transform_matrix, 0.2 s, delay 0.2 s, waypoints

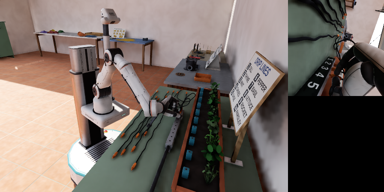R 659 182 856, 58 69 -43, -75 66 3, 0, tips 24 53 154, 26 79 157, 10 64 89, -14 61 79, -31 59 72. Base. Camera 1108 -687 1420, -60 68 -43, 74 67 3
matrix: -0.306 -0.752 0.583 0.659 -0.305 0.658 0.689 0.182 -0.902 0.033 -0.431 0.856; gripper: 0.000; thumb: 0.024 0.053 0.154; index: 0.026 0.079 0.157; middle: 0.010 0.064 0.089; ring: -0.014 0.061 0.079; little: -0.031 0.059 0.072
base: 0.000 0.000 0.000

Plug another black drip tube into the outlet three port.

matrix: -0.240 -0.858 0.454 0.659 -0.355 0.513 0.781 0.180 -0.903 0.026 -0.428 0.846; thumb: 0.026 0.068 0.147; index: 0.029 0.064 0.149; ring: -0.014 0.062 0.079; little: -0.030 0.059 0.072
